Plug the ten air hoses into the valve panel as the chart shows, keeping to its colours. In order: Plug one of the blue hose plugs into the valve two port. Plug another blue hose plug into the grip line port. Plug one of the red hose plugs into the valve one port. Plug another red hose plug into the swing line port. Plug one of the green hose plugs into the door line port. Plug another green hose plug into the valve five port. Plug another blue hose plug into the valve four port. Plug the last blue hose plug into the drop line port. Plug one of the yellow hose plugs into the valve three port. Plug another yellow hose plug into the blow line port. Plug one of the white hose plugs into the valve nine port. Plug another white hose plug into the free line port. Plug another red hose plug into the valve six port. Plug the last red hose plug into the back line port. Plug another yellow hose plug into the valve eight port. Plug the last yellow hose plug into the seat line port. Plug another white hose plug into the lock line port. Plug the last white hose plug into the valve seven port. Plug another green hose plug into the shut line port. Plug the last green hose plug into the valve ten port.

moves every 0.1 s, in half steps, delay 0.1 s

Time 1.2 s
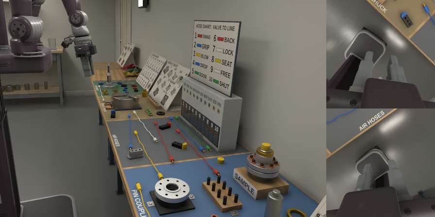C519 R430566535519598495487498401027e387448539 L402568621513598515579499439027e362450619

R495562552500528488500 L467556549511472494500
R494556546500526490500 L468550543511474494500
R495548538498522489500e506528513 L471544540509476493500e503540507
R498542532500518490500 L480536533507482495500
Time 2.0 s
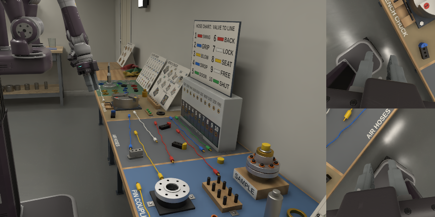C519 R430584549528595488462499407027e387465547 L394584634512596527593499463027e365462621

hold
hold
hold
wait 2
R498498502 L498498500
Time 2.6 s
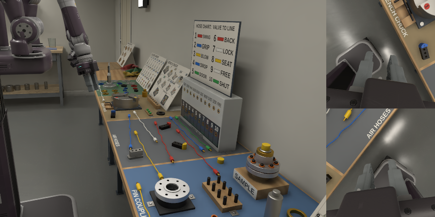C519 R430583549528595488462500407027e387465547 L394584634512596527593499462027e365462621

hold
R496498499
hold
R498498500
hold
B504497500
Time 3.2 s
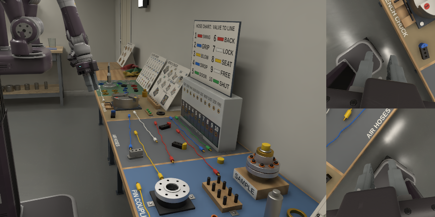C519 R430583549528595488462500407027e386465547 L394583634512595527593499462027e365462621

B511492499
B519487498
B527482497
B534477496
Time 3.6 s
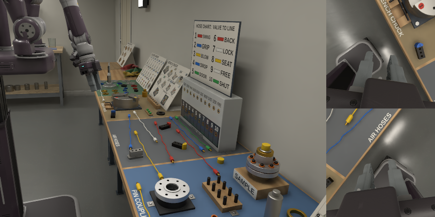C519 R437583547528595488462500408027e395465545 L401583632512595527592499462027e374462619

B540473495
B545470495
B550466494
B554464494
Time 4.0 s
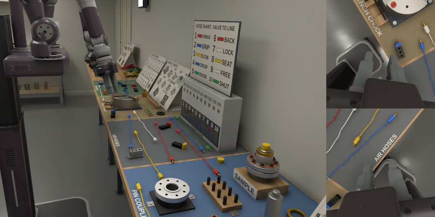C519 R459583540528595488461500408027e416465539 L425583627512595527592499461027e396462614

B557462494
L502500500 B558460494
B559459493
B559460493
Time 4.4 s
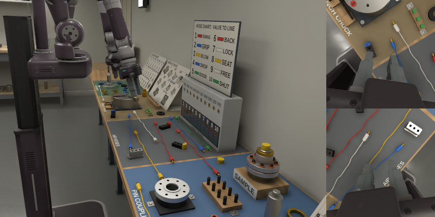C519 R488583532527595487459499409027e445465532 L455584619513596527591499459027e426462607

B558461493
B555463494
B552465494
B548468495
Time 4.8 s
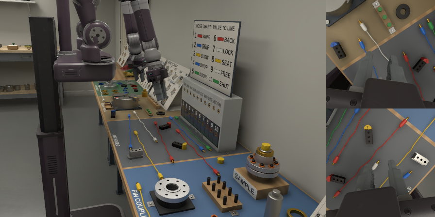C519 R515584523527595487457499410027e472465524 L484584611513596527590500457027e454462599

B543471495
B536475496
L494498501 B530480497
B523485498
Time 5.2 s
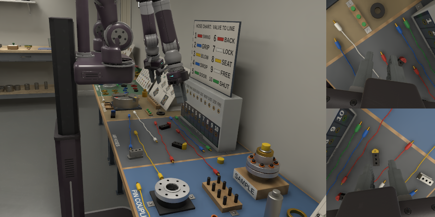C519 R534584517527595486456500410027e489465518 L504584605513595527590500456027e473462594

B515489498
B507494499
hold
hold
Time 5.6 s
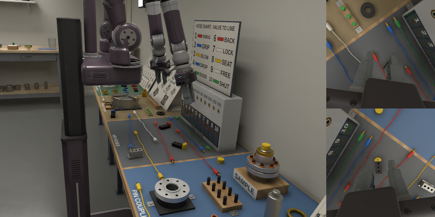C519 R538583515527595486456500410027e494465516 L508583603513595526590500456027e478462592

hold
hold
hold
hold
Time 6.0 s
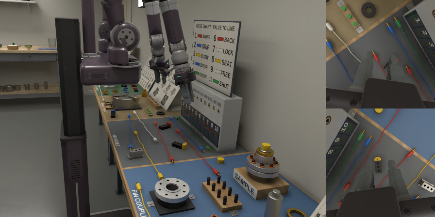C519 R538583515527595486456499410027e494465517 L508583603514596526590499456027e478462592

hold
hold
R502504502498504498500 L500506502502496498500
R508514503498510496500 L506514505504490498500
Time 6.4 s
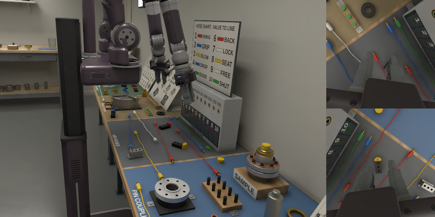C519 R538584515527595485455499411027e495466517 L508584603514595527590499457027e479463592

R514526503497518494500 L513526509506480497500
R521536506495526491500 L519536512508474497500
R525544507493530489500e537544528 L523544514512470497500
R525546507493532489500 L525546515513468495500
